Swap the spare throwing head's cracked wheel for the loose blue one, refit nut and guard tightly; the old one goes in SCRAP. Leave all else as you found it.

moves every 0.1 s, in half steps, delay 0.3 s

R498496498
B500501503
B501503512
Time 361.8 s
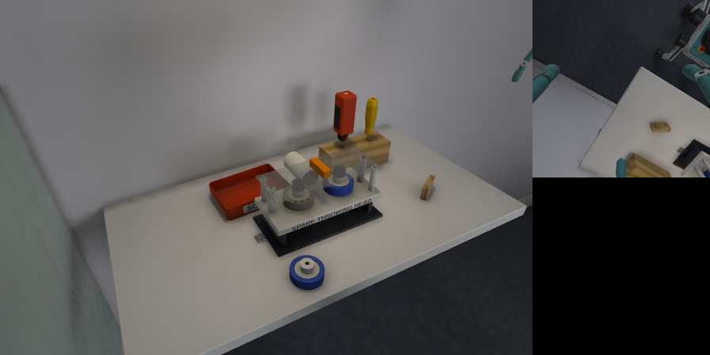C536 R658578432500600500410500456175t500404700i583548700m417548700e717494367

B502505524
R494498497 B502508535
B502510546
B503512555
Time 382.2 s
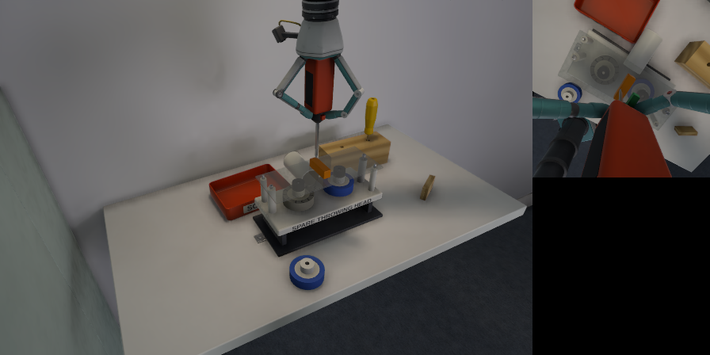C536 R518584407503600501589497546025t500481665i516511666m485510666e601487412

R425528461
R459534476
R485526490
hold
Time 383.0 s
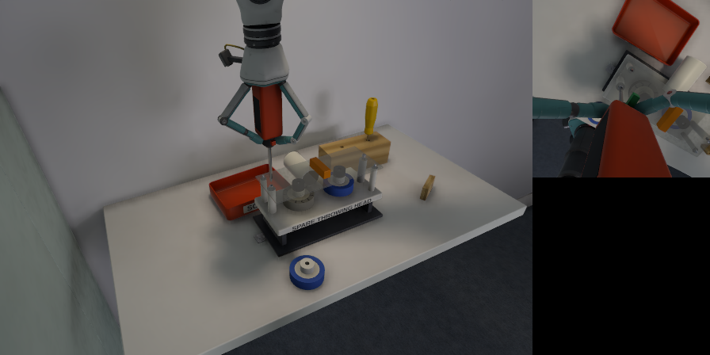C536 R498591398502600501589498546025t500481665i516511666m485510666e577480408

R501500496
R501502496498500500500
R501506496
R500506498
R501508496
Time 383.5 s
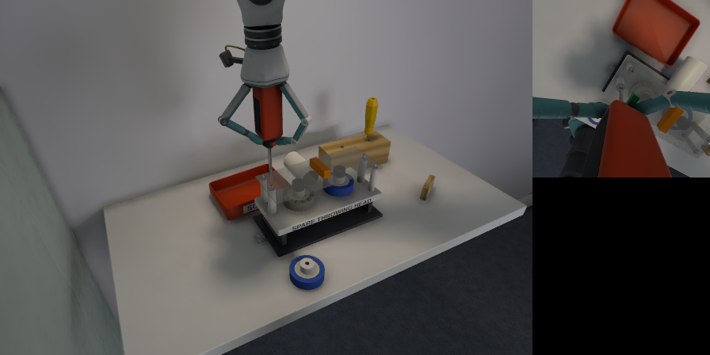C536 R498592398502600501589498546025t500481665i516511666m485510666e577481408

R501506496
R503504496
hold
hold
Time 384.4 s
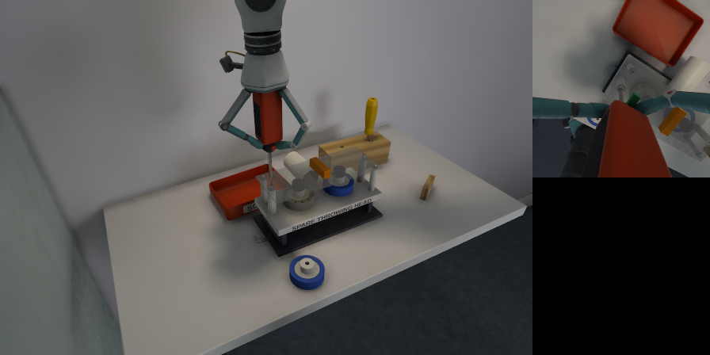C536 R498594398502600500589498546025t500481665i516511666m485510666e575481409

hold
hold
hold
R502518498
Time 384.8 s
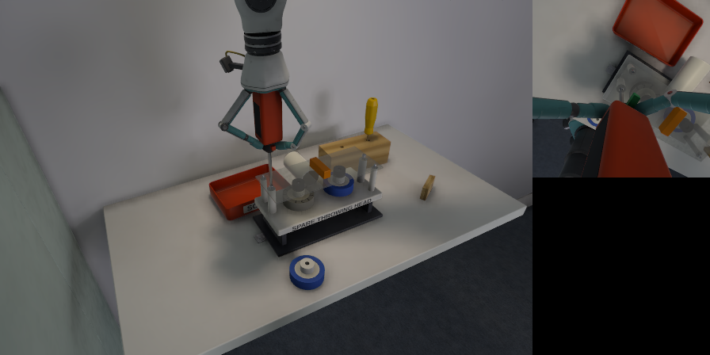C536 R498594398502600501589498546025t500481664i517511666m485510666e575481409

hold
hold
hold
hold
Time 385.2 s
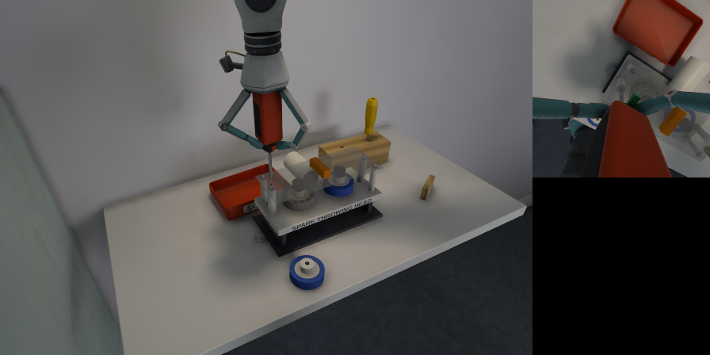C536 R497594398502600501589498546025t500481664i517511666m485510666e575481409

hold
R502518498
hold
hold
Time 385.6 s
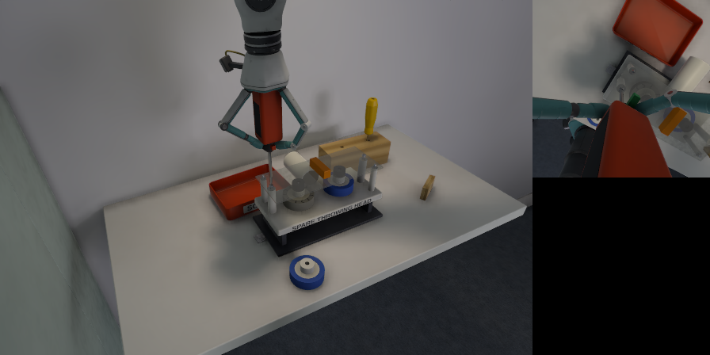C536 R497593398502600501589498546025t500481664i517511666m485510666e575481409

hold
hold
hold
hold
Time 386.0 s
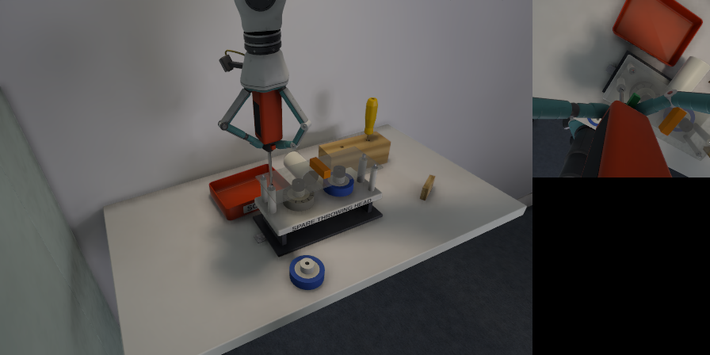C536 R497593398502600501589498546025t500481664i517511666m485510666e575481409

R502518498
hold
hold
hold
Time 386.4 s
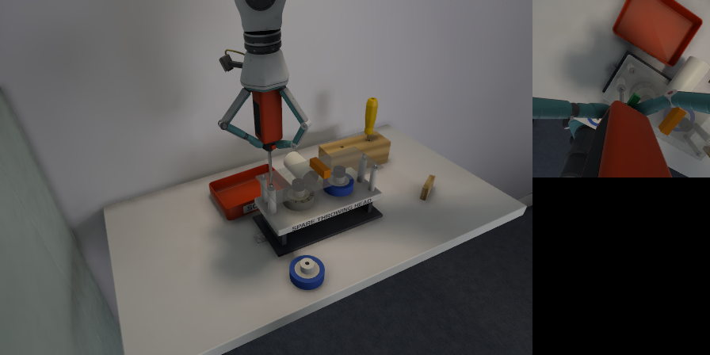C536 R497593398502600501589498546025t500481664i517511666m485510666e575481408

hold
hold
hold
hold
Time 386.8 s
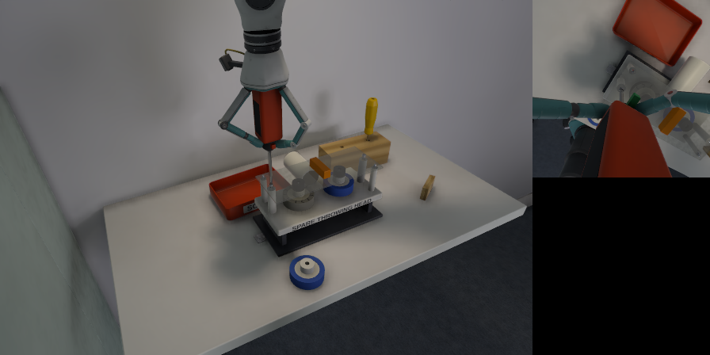C536 R497593398502600501589498546025t500481664i517511666m485510666e575481408

R502518498
hold
R504516499
R504508499498492500500
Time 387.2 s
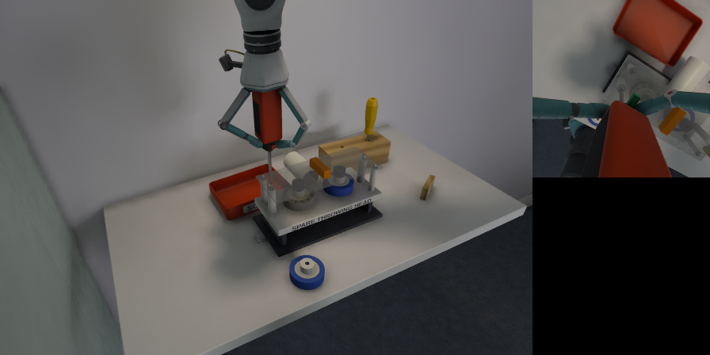C536 R497593398502600501589498546025t500481664i516511666m485510666e575481408

R502498498498484500500
R502498498500484500500
R502498498500490500500
hold
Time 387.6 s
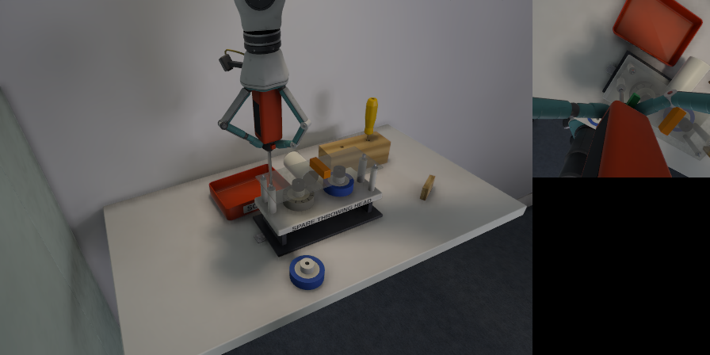C536 R497593398502600501588498547025t500481664i517511666m485510666e576481409

R503498496
hold
hold
R503486496
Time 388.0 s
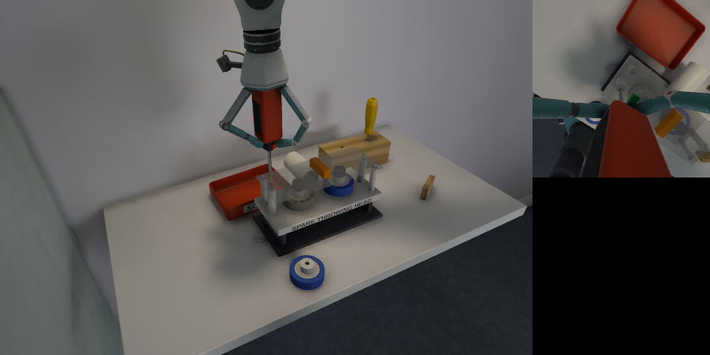C536 R498593398502600500585498552025t500481665i516511666m485510666e576482409

R504474499
R511458510
R524452526500502500500
R545470553500504500500
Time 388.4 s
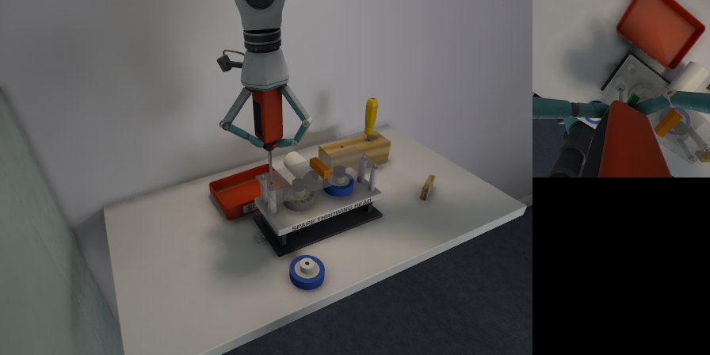C536 R498592398502600500585498552025t500481665i516511666m485510666e577481409

R563494578500504500500
R577516594500506500500
R580522601
R580524601502506500500
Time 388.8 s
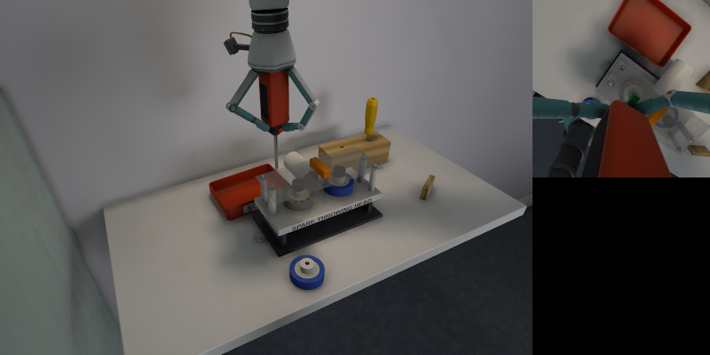C536 R504587406502600500586499551025t500481665i516511666m485510666e586483411

R580524601502506498500e582574518
R580524601502506498500e577578515
R582526601502506498500e571578511
R582524601e566574506
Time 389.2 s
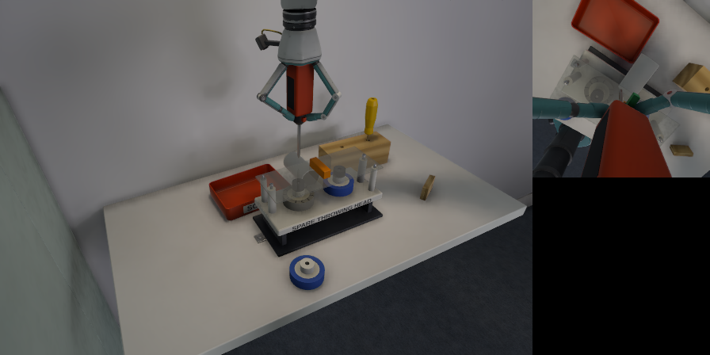C536 R517592424501600500588499548025t500481665i516511666m485510666e602493414

R580524599502506498500e554564502
R580524599e543544498
R580524599502506498500e531518495
R577522592e521504495
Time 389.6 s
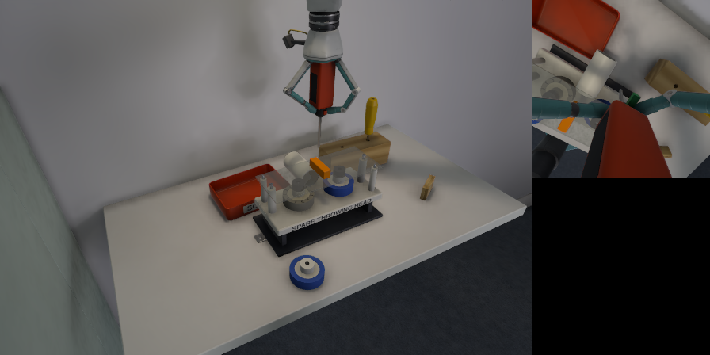C536 R530597441501600500589499545025t500481665i516511666m485510666e614506416

R569520583502506498500
R550522558
R531526535502504500500
R514518512
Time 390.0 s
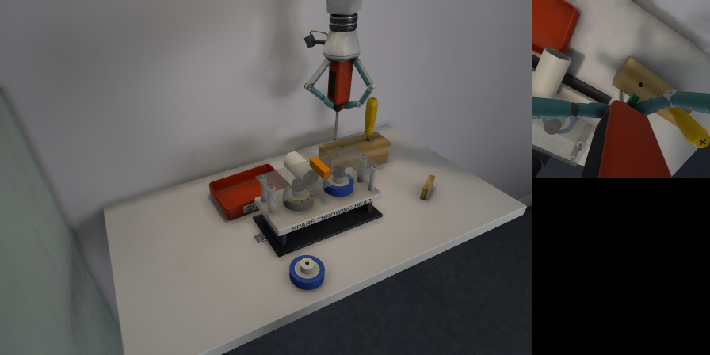C536 R543601458502600500590499543025t500481665i516511666m485510666e618508415

hold
R503498496
hold
hold
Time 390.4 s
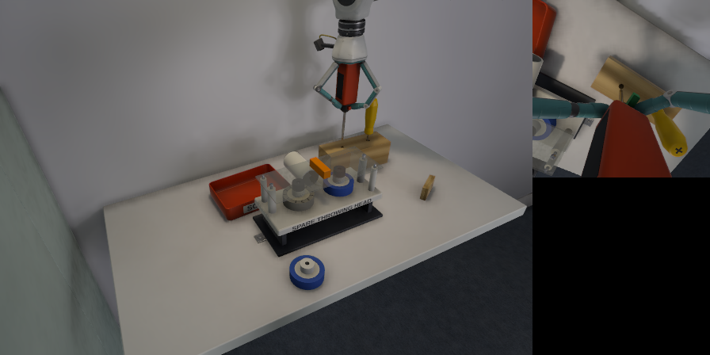C536 R547606463502600500591499541025t500481665i516511666m485510666e619509415

R501502496
R501510496
R501520496
R503524496500500498500
R503532496
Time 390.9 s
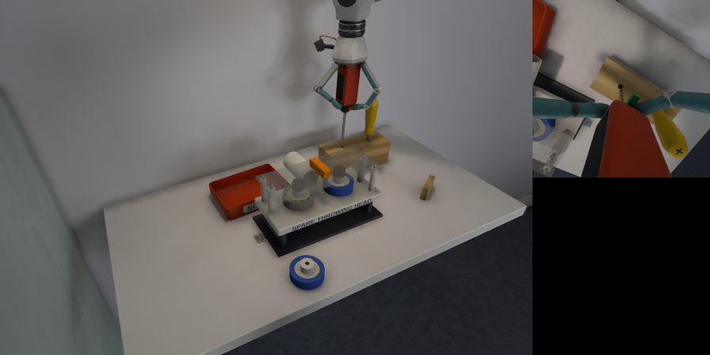C536 R547606463502600500591498541025t500481665i516511666m485510666e619509415

R503536496
R501540496
R503542496
R503542496
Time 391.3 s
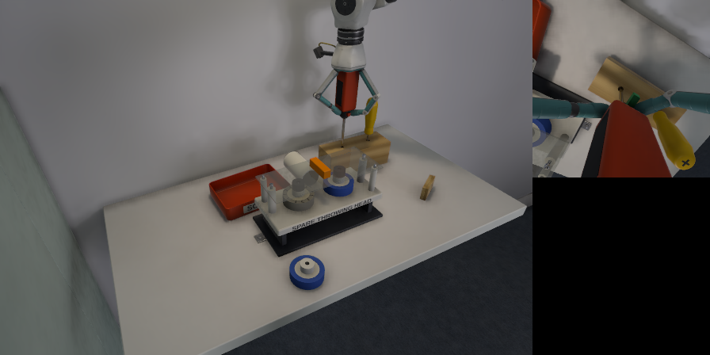C536 R547611463502600500591498541025t500481665i516511666m485510666e618514416

R503542496
R503536496
R503530496
R501524496
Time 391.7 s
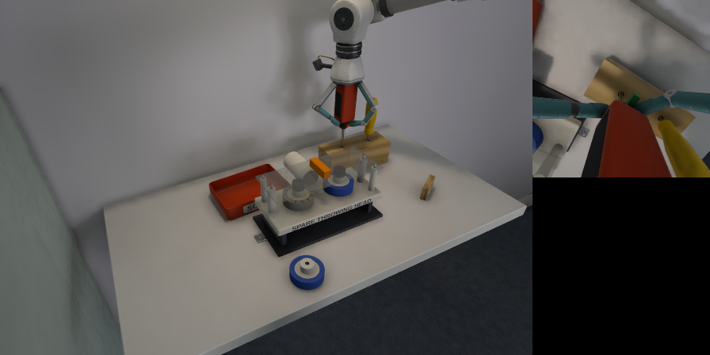C536 R547619463503600500591498541025t500481665i516511666m485510666e617520417

R501518496
R503510496
hold
hold
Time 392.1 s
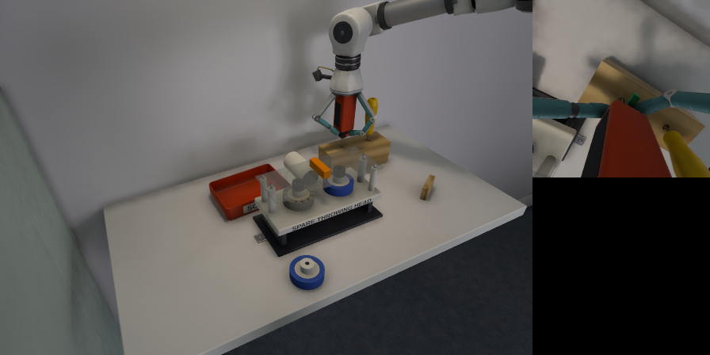C536 R547626463502600500591498541025t500481665i516511666m485510666e617524417

hold
R503500496t500519493i474484487m524485487
Rt500501514i497497512m503497512
Rt500466532i525513533m474514533
